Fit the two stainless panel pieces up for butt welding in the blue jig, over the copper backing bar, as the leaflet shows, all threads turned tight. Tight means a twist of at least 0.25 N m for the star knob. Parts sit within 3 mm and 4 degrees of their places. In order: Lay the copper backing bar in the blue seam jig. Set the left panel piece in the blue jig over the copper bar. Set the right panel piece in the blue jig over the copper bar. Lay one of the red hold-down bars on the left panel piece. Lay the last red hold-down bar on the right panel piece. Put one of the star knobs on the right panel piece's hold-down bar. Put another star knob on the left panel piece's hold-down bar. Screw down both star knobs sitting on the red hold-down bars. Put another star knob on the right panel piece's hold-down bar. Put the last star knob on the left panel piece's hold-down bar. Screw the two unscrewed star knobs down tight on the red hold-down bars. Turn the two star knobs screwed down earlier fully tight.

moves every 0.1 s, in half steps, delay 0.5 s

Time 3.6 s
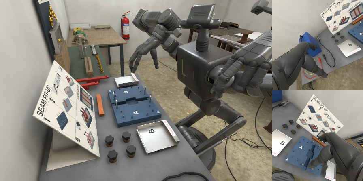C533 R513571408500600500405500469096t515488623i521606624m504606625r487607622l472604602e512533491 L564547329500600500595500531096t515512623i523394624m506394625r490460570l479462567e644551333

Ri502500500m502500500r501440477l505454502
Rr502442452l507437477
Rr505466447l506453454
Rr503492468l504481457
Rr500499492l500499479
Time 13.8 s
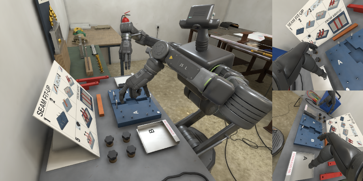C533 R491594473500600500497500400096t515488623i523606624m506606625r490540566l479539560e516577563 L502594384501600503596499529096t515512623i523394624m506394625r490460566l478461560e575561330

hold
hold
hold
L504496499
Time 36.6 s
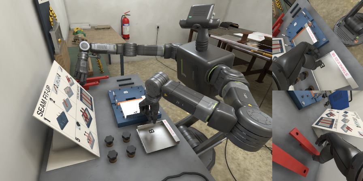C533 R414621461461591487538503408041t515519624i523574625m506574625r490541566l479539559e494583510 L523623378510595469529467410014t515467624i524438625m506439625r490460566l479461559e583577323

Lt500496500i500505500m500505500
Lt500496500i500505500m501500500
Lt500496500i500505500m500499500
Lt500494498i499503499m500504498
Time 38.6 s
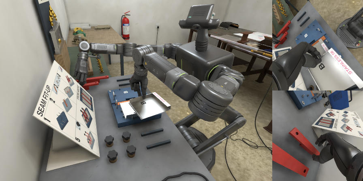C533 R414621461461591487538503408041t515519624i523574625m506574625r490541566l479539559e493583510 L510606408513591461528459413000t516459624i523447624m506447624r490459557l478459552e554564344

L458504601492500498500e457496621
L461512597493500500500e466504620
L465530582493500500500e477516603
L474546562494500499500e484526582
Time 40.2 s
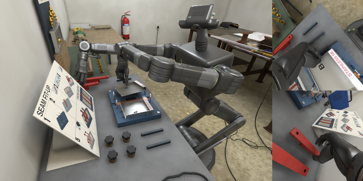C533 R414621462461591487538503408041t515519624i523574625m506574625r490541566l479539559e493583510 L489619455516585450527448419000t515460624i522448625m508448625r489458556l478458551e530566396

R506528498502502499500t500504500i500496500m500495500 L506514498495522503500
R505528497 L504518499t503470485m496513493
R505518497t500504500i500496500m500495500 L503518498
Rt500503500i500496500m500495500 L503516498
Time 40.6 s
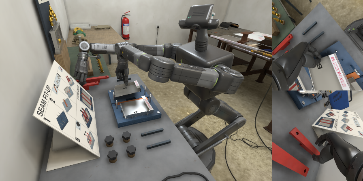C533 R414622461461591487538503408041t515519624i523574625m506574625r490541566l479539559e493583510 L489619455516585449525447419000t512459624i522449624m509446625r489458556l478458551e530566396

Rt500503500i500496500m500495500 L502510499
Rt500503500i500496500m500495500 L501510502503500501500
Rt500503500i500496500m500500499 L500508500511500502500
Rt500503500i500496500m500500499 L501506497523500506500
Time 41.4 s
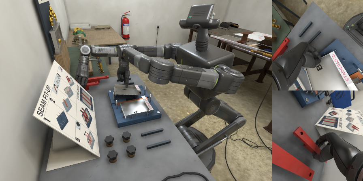C533 R415628461462592488538503407025t515526624i523566625m506566625r490541566l479539559e494586510 L489623455508586450519449416000t513460624i522450624m508448624r489458556l478458551e530569394

Rt503531489i497484495m499485494
Rt503529489r500500497l501500497
Rt503529489i497483495r500500497l501501498 Lt505469484i499508496m497512493
Ri498483494m500486494l501501498
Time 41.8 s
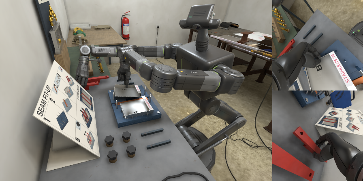C533 R415628461462592488538503407024t515527624i524565625m506566625r490541566l479539559e494586510 L489623455503594465521465409000t513460624i522449624m508448624r489458556l478458551e531572383

Rr500500497l500501498
R502496496l500500498
Rr500501497l500500498
R502496496
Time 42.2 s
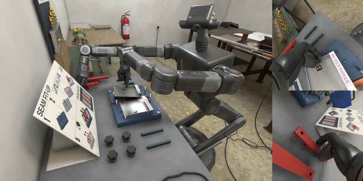C533 R415628461462592488538503407020t515529624i523565625m506565625r490541562l479540556e494586511 L489623455503594466522467408000t513460624i522449624m508448624r489458556l478458551e531572383

Rt503530488r500501498l500501498
hold
Rr500501498 L503506498t506469484i498507497m497513493
L502502499491500497500
L502494499482500495500
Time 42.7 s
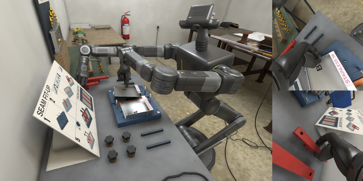C533 R414628461462592488538503407020t515529624i523564625m507564625r490541559l479541553e493586510 L489623455503594466521466408000t513460624i523449624m508448624r489458556l478458551e531572383

L501486502476500492500
L501480502475500490500i498509497m496515492
L504478502478500493500m496517491
L504482502483500496500
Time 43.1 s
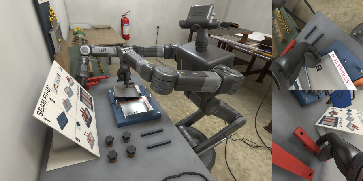C533 R414628461462592488538503407020t515529624i523564625m507564625r490542556l478541551e493586510 L489623455503593464521464409000t514459624i523449624m508448624r489458556l478458551e531571384

L504488499489500498500
Le501492516
Lt507469483i498510495m498515491
L502496499
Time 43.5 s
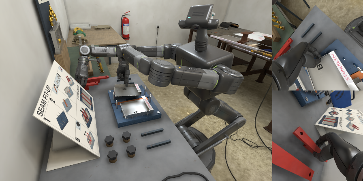C533 R414628461462592488538503407020t515529624i523564625m507564625r490542556l478541551e493586510 L489620455509586450519449416000t514459624i523448625m508446625r489458556l478458551e530568394

hold
hold
Lt506469484i499509496m497517490
hold
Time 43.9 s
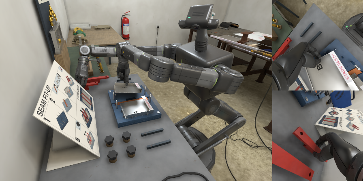C533 R414628461462592488538503407020t515529624i523564625m507564625r490542556l478541551e493586510 L489619455510584446518445418000t514459624i523448625m507447625r489458556l478458551e530566397

hold
L505496497
hold
hold
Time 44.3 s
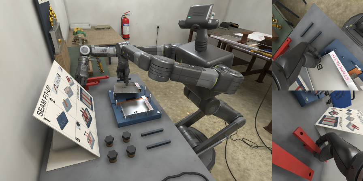C533 R414628461462592488538503407020t515529624i523564625m507564625r490542556l478541551e493586510 L489619455510584446518445418000t514459624i523448624m507447625r489458556l478458551e530566397

hold
L502496499501494497500
L502496499501488494500t507469484i498508497
L503496498502482492500
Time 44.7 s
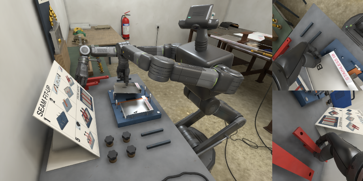C533 R414628461462592488538503407020t515529624i523564625m507564625r490542556l478541551e493586510 L489619454510584446518445418000t514459624i524448624m507447625r489458556l478458551e530566396

L502494496503482491500
L501494497505484492500
L502496499501488494500
Ri498485495m499487495r500501500
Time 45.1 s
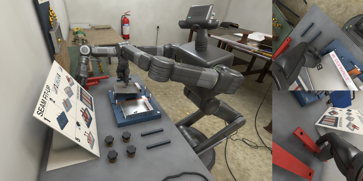C533 R414628461462592488538503407020t515529624i523564625m507564625r490542556l478541551e493586510 L489619454514584447520446418000t514459624i524448624m507447625r489458556l478458551e530566397

L504496499499498498500
hold
hold
hold
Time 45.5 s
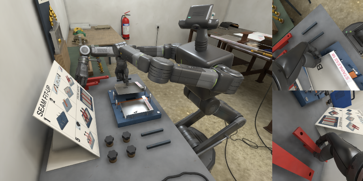C533 R414628461462592488538503407020t515529624i523564625m507564625r490542556l478541551e493586510 L489619454524584452527447420000t515459624i524448625m507447625r489458556l478458551e530568396

L502502499502500499500
L501510497502502496500
L501516497
L503516498t508469484
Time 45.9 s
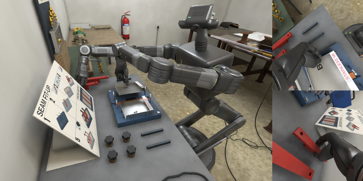C533 R414628461462592488538503407020t515529624i523564625m506564625r490543556l478541551e493586510 L489619454525584452527447420000t515459624i524448625m507447625r489458556l478458551e530568396

L504514499
L503510501500500500500
L501504502503498501500
L502498503507500503500
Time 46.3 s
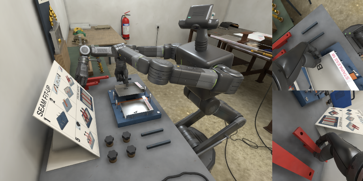C533 R414628461462592488538503407020t515529624i523564625m506564625r490543556l478541551e493586510 L489622454526584453525447419000t515459624i524448625m507447625r489458556l478458551e529570396

L502494499518500505500e504506466
L504494495527500509500
L506494494527500509500
L506494494522500507500
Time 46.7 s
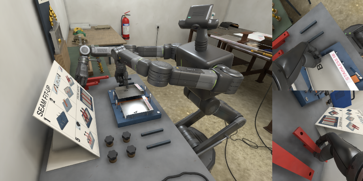C533 R414628461462592488538503407020t515529624i523564625m506564625r490543556l478541551e493586510 L489625455526585455526448418000t515459624i524448625m507447625r489458556l478458551e529572396

L505494497512500504500
hold
hold
hold
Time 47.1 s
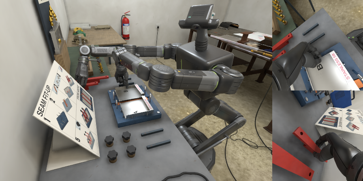C533 R414628461462592488538503407020t515529624i523564625m506564625r490543556l478541551e493586510 L489625454522593469528464411000t516459624i524448625m507447625r489458556l478458551e530574385

Rt503528488i499486495m499488495 L503496501500500500500t503483493i499504498m499509495
R506492498t503527490i499487496m499489496 L502498503t501500500i500501500m500501500
R508468497t503526490 Lt500501500i500499500m500499500
R514440496i498488496m499490496e500470507 Lt500501500i500498500m500498500
R532412491t502524491e506464542 Lt500500499i500497500m500497500
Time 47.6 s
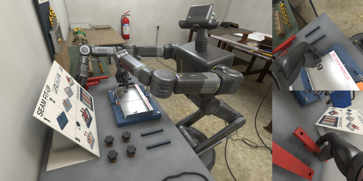C533 R414628461462592488538503407020t515529624i523564625m506564625r490543556l478541551e494586510 L489625454520595475528470409000t516459624i524448625m507447625r489458556l478458551e531575382

R557396489 L506490498t500497499i500499500m500499500
R573396484500502500500 L504466495t500503499i500495500m500494500r500500501l500501501
R577402479500504500500 L501440487501498502500t500510499i500489500m500489500r500500503l501502503e505468497
R584414474t501523492 L497426462503492505500t500518500i500484501m500484501r500501503l501502506
R591426474498502501500 L495426429506488506500t500519501i500482501m499482501r500502507l500501503
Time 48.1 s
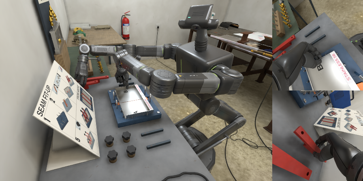C533 R415621460462592488538503407021t516529624i525565626m506565626r490543556l478541551e494582515 L489625455520595475528470409002t515463625i524447625m507446625r489458556l478458551e531576382

R601444472e515486545 L492444403507484507500t500514501i500485501m499486501l501502503
R606458469500502500500e516486540 L489466391507484507500m499492500r500500504l501501503
R609476465e513490532 L487484384505484508500r500500502l501501503
R608486461499502498500e510494522 L487492384505486508500i499499500r500500502
